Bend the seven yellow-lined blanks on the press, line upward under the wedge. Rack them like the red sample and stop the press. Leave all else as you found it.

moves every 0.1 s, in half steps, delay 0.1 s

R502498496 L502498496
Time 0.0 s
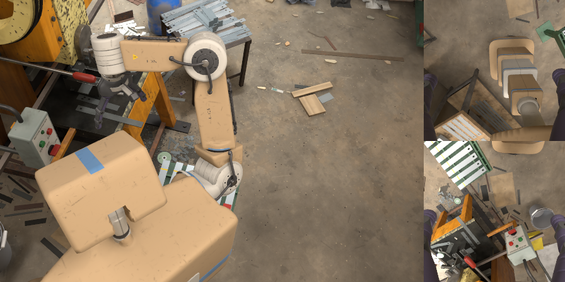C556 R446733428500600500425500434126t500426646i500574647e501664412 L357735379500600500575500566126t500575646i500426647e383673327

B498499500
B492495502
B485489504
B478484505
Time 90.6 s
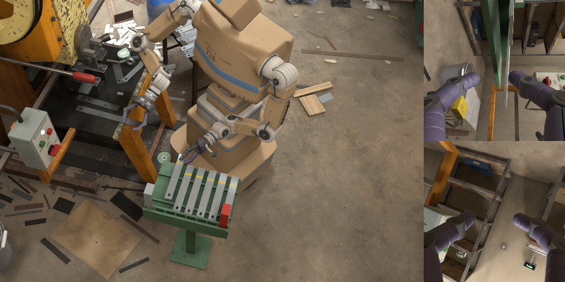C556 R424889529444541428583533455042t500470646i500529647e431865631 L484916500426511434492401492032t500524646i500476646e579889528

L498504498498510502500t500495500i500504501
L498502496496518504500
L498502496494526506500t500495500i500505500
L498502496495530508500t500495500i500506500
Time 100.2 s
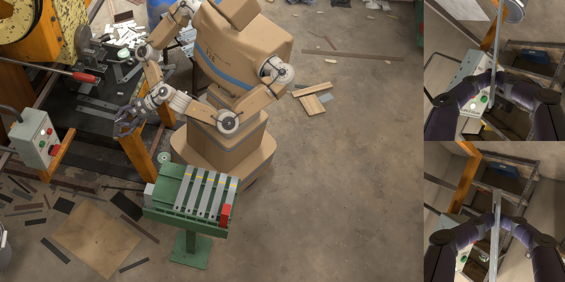C556 R411894521428535440569536438000t500495645i500508646e437867618 L420854507417550477550548428000t500506645i500494646e525843505

hold
Rt500526483 L496504500t500482490i500527484
Lt500496498i500507497
L498502500t500502500i500499500
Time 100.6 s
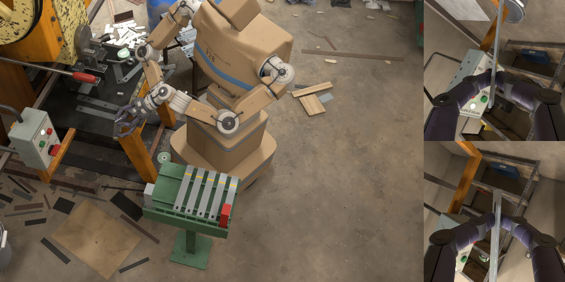C556 R411894521428535440569536438000t500495645i500508646e437867618 L420854507417550477550548428000t500506645i500493646e525843505

L502500502t500503500i500497500
R496504500 L506496504500502500500t500506500i500494500
R494512502498502500500 L515494509498504498500t500520500i500479500
R491520509496502498500 L525494512496508496500t500523500i500478500
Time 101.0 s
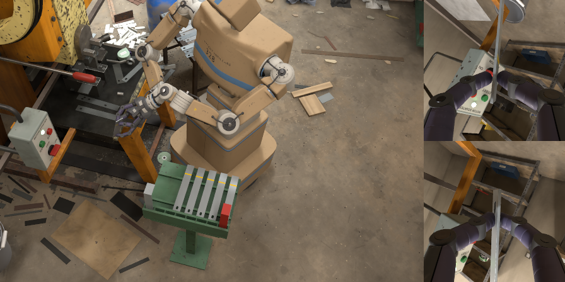C556 R411894521428535440569536438000t500495645i500508646e437867618 L422853508417550477549548427007t500513645i500489646e526844504

R487524517492504497500 L529496516494516494500t500516500i500484500e519516486
R482526526485508493500 L527502516489522491500e519510482
R478528532477512490500 L524512518487528489500t500500501
R477524536473516488500 L520518520485532487500
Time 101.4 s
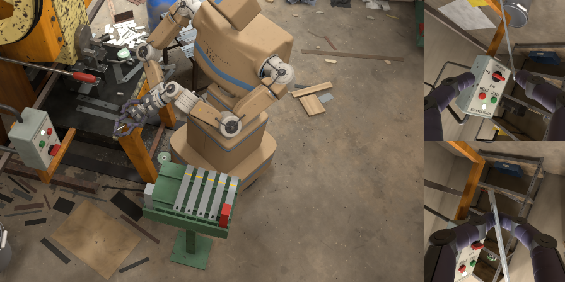C556 R408899526426533441567529432000t500495645i500508646e438869621 L429852511416553484541541419046t500532646i500470646e528846503

R479516538471518486500 L516520519485534487500
R479510538469518486500 L513522517483534485500
R479506538467518487500 L511522517483534485500
R479506538467518487500 L510522519485534487500e512482475
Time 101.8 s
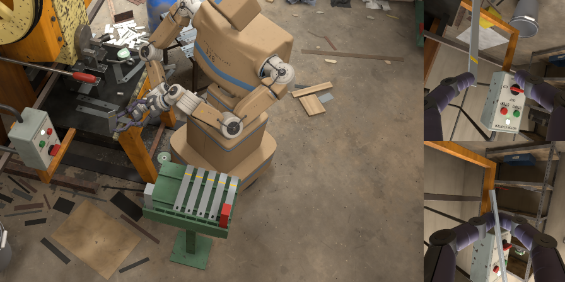C556 R404901534422527444560507420000t500495645i500508646e441873625 L433856516419559498523528407045t500531646i500469646e529845501

R479506538467520485500 L510520519485534487500e515470465
R479504536467520487500 L512522519483534487500e515462463
R479506536467518487500 L514522519483534487500e515460467
R479506536467518489500e531520506 L511520517485534487500e514458469
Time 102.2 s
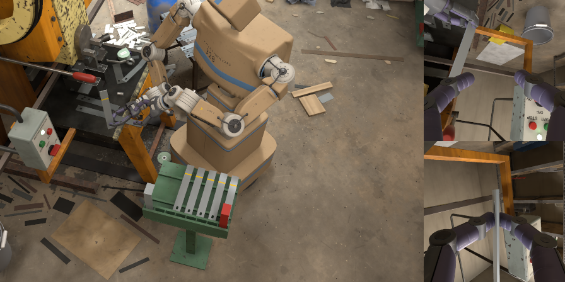C556 R400902542417522449547480414000t500495645i500508646e443876629 L436860520426566509501514401045t500531646i500469646e529838497

R479506536469520488500e543528507 L512520519485534485500e512456475
R477506538467520489500e549532506 L512522519485534485500e508454477
R477504538467520491500e548528504 L512520519483534487500e507456483
R477506538467520493500e550526500 L512520519483534487500e505462490
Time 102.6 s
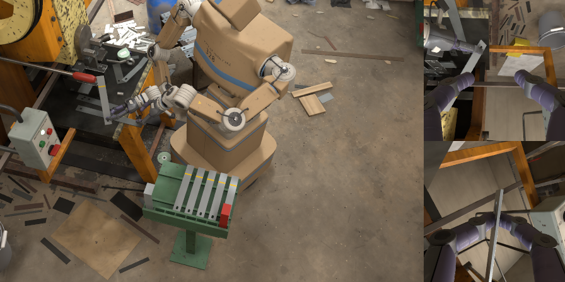C556 R396902550412518456533456416000t500495645i500507646e449880633 L440865525436574518477504403045t500531646i500469646e529828494

R479506536467520493500e552524496 L512520519485536487500e502462494
R477506536467522493500e554522492 L512522519485534487500e498468500
R477506536467522495500e547516486 L510520519485532487500e494476504
R477504536467522495500e545512482 L510520519485532487500e494474506
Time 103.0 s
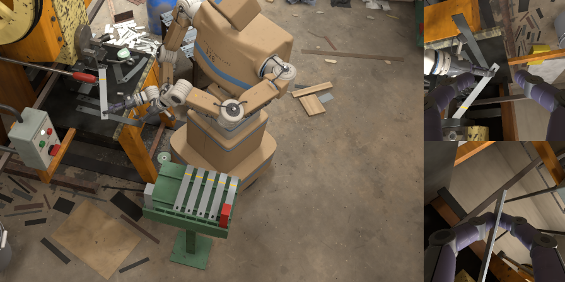C556 R392902558407514466518435426000t500495645i500507646e458885635 L444869529448582523454495411045t500531646i500469646e527819495

R477504536468522497500e541510481 L507516515485528489500e498472504
R477504536468522497500e534506477 L505514512489522491500e502474500
R477506536468522497500e534504475 L501510508494514494500e506482494
R477504534470522496500e530502474 L498506504496508496500e509490489
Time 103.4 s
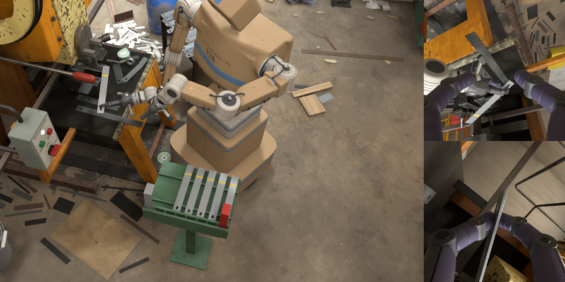C556 R388903565403510477506420440000t500495645i500507646e465887633 L446872532457587524439492421045t500531646i500469646e523813500

R479506536470522496500
R478506532472520496500
R480504528476518496500
R486504521482514497500
